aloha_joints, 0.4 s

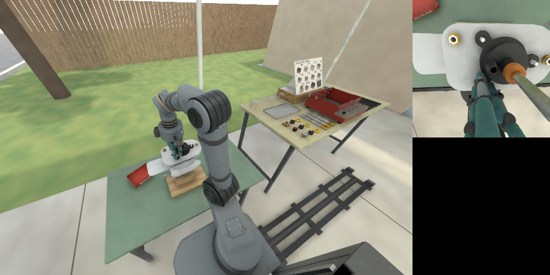R joints 10 -27 6 108 -22 77 -48, 499 56 323, 1 0 -100, 68 -73 1, 18. Torso joints 642. Base. Camera 15 131 863, 66 -34 -67, -45 -89 0
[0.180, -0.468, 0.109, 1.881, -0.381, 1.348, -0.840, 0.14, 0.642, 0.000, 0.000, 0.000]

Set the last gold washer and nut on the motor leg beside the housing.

[0.210, -0.510, 0.112, 1.861, -0.386, 1.368, -1.064, 0.08, 0.642, 0.000, 0.000, 0.001]
